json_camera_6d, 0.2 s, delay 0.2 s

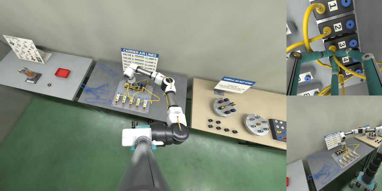R -106 -111 1153, 8 31 95, 84 -53 10, 2, tips 0 -10 198, 6 4 199, -4 4 199. Base. Head -2 69. Camera 1142, 0 -36 -93
{"arm": {"position": [-0.106, -0.111, 1.153], "rotation": [-0.536, -0.787, 0.304, 0.840, -0.532, 0.102], "gripper": 0.002, "thumb": [0.000, -0.010, 0.198], "index": [0.006, 0.004, 0.199], "middle": [-0.004, 0.004, 0.199]}, "base": [0.000, 0.000, 0.000], "head": [-0.037, 1.200]}

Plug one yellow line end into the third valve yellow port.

{"arm": {"position": [-0.104, -0.107, 1.161], "rotation": [-0.535, -0.787, 0.307, 0.840, -0.533, 0.100], "gripper": 0.023, "thumb": [0.000, 0.009, 0.192], "index": [-0.020, -0.011, 0.186], "middle": [0.019, -0.010, 0.187]}, "base": [0.000, 0.000, 0.000], "head": [-0.037, 1.200]}
